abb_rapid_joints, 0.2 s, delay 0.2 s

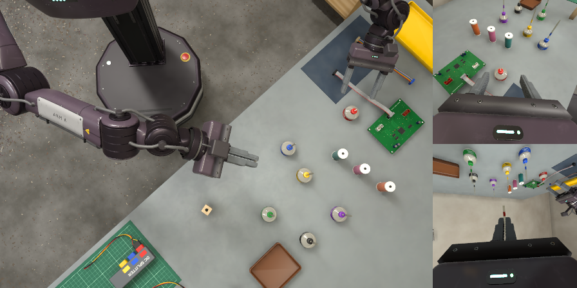R joints 68 -15 -57 62 -42 -19 58, 536 364 247, 27 87 -41, -95 30 0, 3. L joints 66 114 -96 78 -19 44 -116, 353 693 87, 72 -19 -67, -28 -96 -4, 68. Torso joints 718. Camera 607 281 994, -15 1 -99, 8 100 0
T_ROB_R: MoveAbsJ [68.0,-15.3,-56.7,62.1,-41.8,-19.3,57.5], vmax, fine, tool0;
T_ROB_R: g_MoveTo 3.3;
T_ROB_L: MoveAbsJ [65.8,113.8,-96.1,78.5,-18.9,43.9,-116.5], vmax, fine, tool0;
T_ROB_L: g_MoveTo 68.5;
Set_torso [718.1];

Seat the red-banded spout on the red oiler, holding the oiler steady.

T_ROB_R: MoveAbsJ [68.0,-15.2,-56.7,62.1,-41.8,-19.3,57.6], vmax, fine, tool0;
T_ROB_R: g_MoveTo 0.0;
T_ROB_L: MoveAbsJ [72.4,114.6,-104.9,79.5,-13.2,38.7,-108.9], vmax, fine, tool0;
